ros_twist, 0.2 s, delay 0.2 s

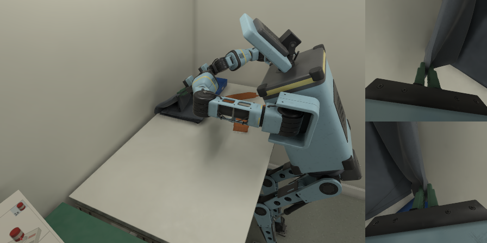R 660 -247 162, 80 1 -60, 60 0 80, 8. L 665 -30 167, 81 3 -58, -58 0 -81, 8. Base. Camera 67 1147 839, 37 -75 -55, -90 -43 -2

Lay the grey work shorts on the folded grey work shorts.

right_twist: {linear: {x: -0.067, y: 0.002, z: -0.051}, angular: {x: -0.02, y: -0.08, z: 0.00}}
right_gripper: {position: 0.005}
left_twist: {linear: {x: -0.069, y: 0.001, z: -0.056}, angular: {x: 0.02, y: -0.07, z: -0.01}}
left_gripper: {position: 0.007}
cmd_vel: {linear: {x: 0.000, y: 0.000}, angular: {z: 0.00}}
